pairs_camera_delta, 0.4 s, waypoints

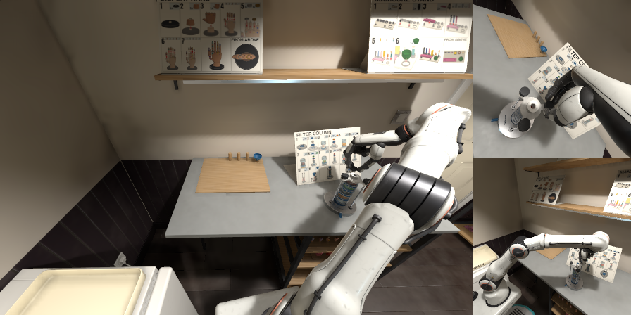R 537 38 711, -1 82 57, -57 -47 67, 19, tips 21 46 177, 34 86 179, 9 87 178, -14 57 94, -30 56 84. Base. Camera 1553, 0 -82 -57

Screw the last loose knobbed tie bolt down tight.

position x=-1 y=+0 z=-1 rotation rx=+0.9 ry=+28.5 rz=+19.2 grip=-15 thumb thumb_x=+1 thumb_y=+3 thumb_z=+0 index index_x=+0 index_y=-1 index_z=-1 middle middle_x=+1 middle_y=-2 middle_z=-1 ring ring_x=+0 ring_y=+0 ring_z=+0 little little_x=+1 little_y=+0 little_z=+0 | base forward=+0 left=+0 turn_left=+0.0
